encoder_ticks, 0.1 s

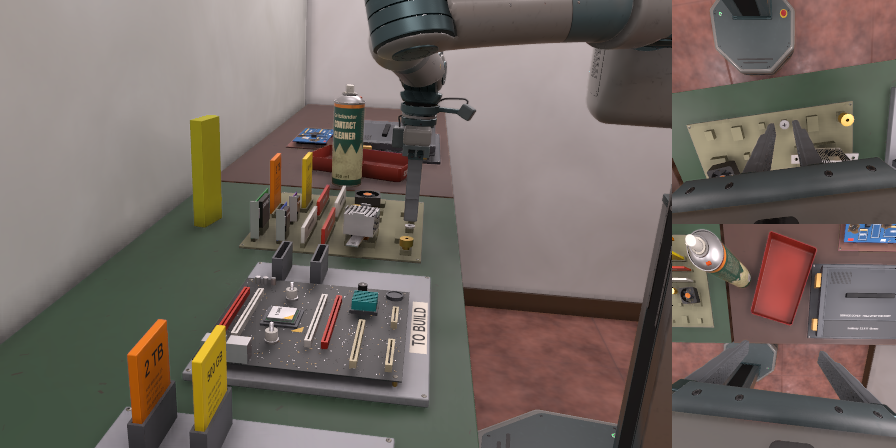R joints 101 59 -84 125 -77 99 -113, 475 -297 270, 0 0 -100, 0 -100 0, 128. L joints 89 43 -111 132 -107 75 99, 433 190 41, 1 1 -100, -14 99 1, 32. Torso joints 793. Base. Camera 265 1342 411, 25 -91 -33, -96 -27 3
3194,2720,1091,3471,1175,3175,766,128,3057,2539,781,3552,833,2902,3179,32,793,0,0,2048

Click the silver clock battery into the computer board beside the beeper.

3194,2720,1091,3471,1175,3175,766,128,3054,2539,779,3551,829,2900,3176,32,793,0,0,2048
